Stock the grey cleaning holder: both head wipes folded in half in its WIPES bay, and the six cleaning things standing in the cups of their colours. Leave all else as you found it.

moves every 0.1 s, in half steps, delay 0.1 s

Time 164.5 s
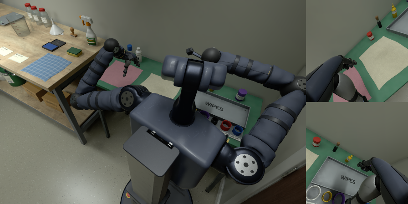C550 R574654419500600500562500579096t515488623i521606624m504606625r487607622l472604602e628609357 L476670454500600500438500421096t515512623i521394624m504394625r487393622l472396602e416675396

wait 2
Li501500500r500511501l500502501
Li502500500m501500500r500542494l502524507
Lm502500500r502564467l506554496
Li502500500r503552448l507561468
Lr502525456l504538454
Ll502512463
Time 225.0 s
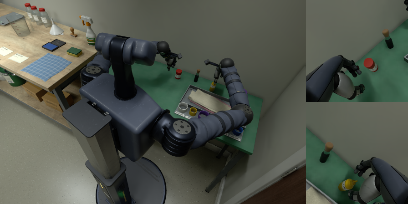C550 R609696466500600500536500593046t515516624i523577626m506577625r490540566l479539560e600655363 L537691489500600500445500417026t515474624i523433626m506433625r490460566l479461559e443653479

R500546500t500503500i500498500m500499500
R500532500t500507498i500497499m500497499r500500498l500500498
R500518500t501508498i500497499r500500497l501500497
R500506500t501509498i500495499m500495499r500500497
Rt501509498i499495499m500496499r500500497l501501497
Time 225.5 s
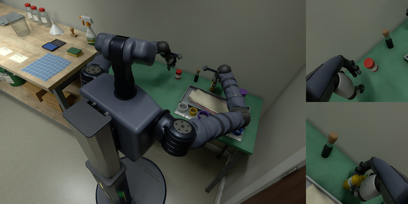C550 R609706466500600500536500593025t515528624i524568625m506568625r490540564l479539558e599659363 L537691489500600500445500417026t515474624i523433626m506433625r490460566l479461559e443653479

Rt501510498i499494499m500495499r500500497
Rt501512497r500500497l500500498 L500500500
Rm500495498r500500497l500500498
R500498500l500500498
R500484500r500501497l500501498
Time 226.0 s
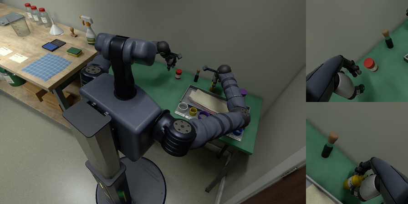C550 R609706466500600500536500593024t515528624i524567625m506567625r490540560l479540554e599659363 L537691489500600500444500417026t515474624i523433626m506433625r490460566l479461559e443653479

R497468498
R483452479
R468448457i499494498r499501499l500501498
R454450439
R446458430
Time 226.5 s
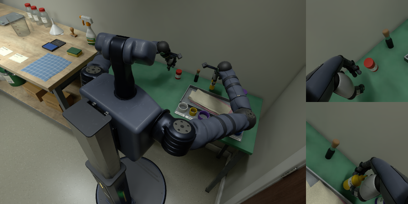C550 R604696460500600501536499593024t515528624i524567625m506567625r490541557l478541552e602656358 L537691489500600500445500417026t515474624i523433626m506433625r490460566l479461559e443653479

R441466426r500501499
R441470423
R439474422
R438478421
R438484421
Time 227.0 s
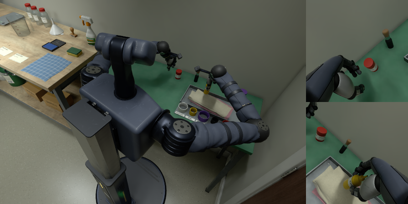C550 R589688440500600501536499593024t515528624i523567625m506567625r490542556l478541551e608653343 L537691489500600500444500417026t515474624i523433626m506433625r490460566l479461559e443653479

R438488421
R436494419
R439502422
R450514435
R462526452
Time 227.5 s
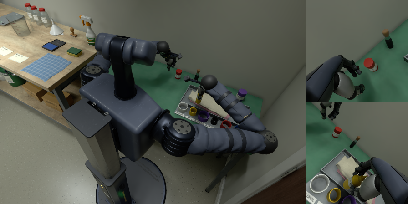C550 R572686418500600501536499593024t515528624i523567625m506567625r490542556l478541551e609652330 L537691489500600500445500417026t515474624i523433626m506433625r490460566l479461559e443653479

R478536473
R493534492
R500520500
R500506500
hold
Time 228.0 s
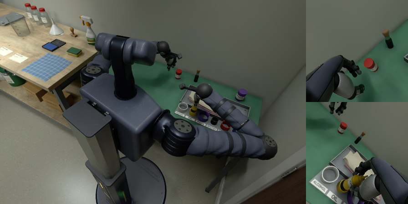C550 R568693414500600500536500593024t515528624i523567625m506567625r490542556l478541551e609655326 L537691489500600500445500417026t515474624i523433626m506433625r490460566l479461559e443653479

hold
R499516502
R499530502
R497538500
R500540500
R500538500
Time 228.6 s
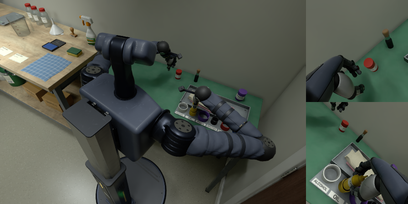C550 R568699414500600500536500593024t515528624i523567625m506567625r490542556l478541551e608658326 L537691489500600500445500417026t515474624i523433626m506433625r490460566l479461559e443653479

R500530500t501509498i500496499m500496499r500501500
R500518500t500503500i500499500m500499500
Rt500499500i500501500m500501500r500499500
Rt500498500i500502500m500502500r500499500
Rt500497500i500504500m500504500
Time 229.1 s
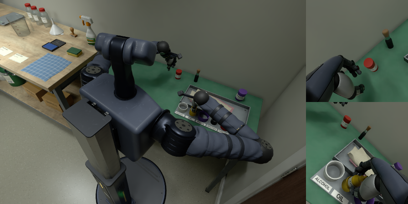C550 R568705414500600500536500593026t515527624i524568625m506567625r490543556l478541551e608661325 L537691489500600500445500417026t515474624i523433626m506433625r490460566l479461559e443653479

Rt500496500i500505500m500505500
Rt500492500i500507500m500507500r500500503l500500503
Rr500499504l500499503
Rr500499507l501498506
Rl500499503
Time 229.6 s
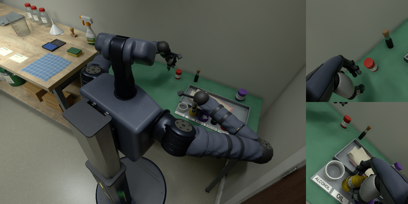C550 R568705414500600500536500593041t515519624i524575625m506575625r490541559l478541553e608661325 L537691489500600500445500417026t515474624i523433626m506433625r490460566l479461559e443653479

Ri500501500m500501500r500499504
Rr500500502l500500502
Rr500500502
Rr500500502
Rl500500502
R500496500t500495500i500504500m500504500
R500480500t500488500i500511500m500512500
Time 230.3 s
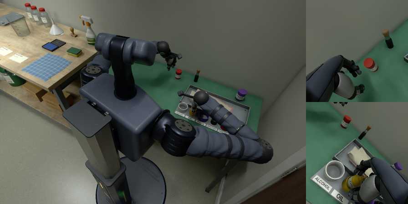C550 R568705414500600500536500593045t515517624i524577625m507577625r490540566l478540558e608661325 L537691489500600500445500417026t515474624i523433626m506433625r490460566l479461559e443653479

R500458500i500511500m500511500l501499500
R498436499
R503424500500502500500
R512432504
R527448511500504500500
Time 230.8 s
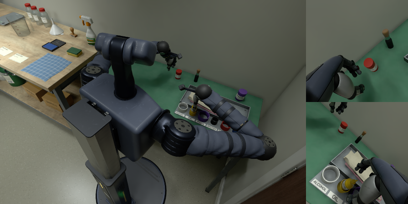C550 R568695414500600501536500593067t515506624i524588625m507588625r490540566l479539559e609655326 L537691489500600500445500417026t515474624i523433626m506433625r490460566l479461559e443653479

R558470523500508500500
R585486534500512500500
R599498540500514500500
R602506539500514500500
R603510540500514500500
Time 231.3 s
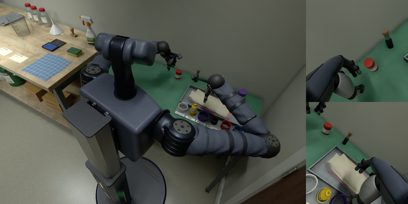C550 R585685421500600500544500590068t515505624i524588625m507588625r490540566l479539559e609651326 L537691489500600500445500417026t515474624i523433626m506433625r490460566l479461559e443653479

R603512540501514498500
R603514540501514498500
R603516540501514498500
R602516542501514498500
R602518542500514497500
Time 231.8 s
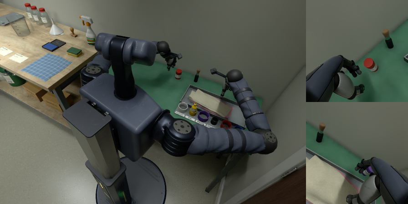C550 R614688432499600500555500583068t515505624i524588625m507588625r490540566l479539559e609652331 L537691489500600500445500417026t515474624i523433626m506433625r490460566l479461559e443653479

R602518542500514497500
R600518541501514498500
R597518538501514498500
R590518535501512498500
R567514528501508498500
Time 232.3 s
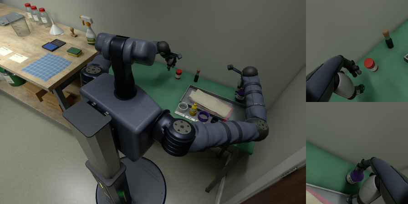C550 R641693442499600500565501576068t515505624i524588625m507588625r490540566l479539559e607653346 L537691489500600500445500417026t515474624i523433626m506433625r490460566l479461559e443653479

R544510519500506497500
R523504510500504497500
hold
hold
hold
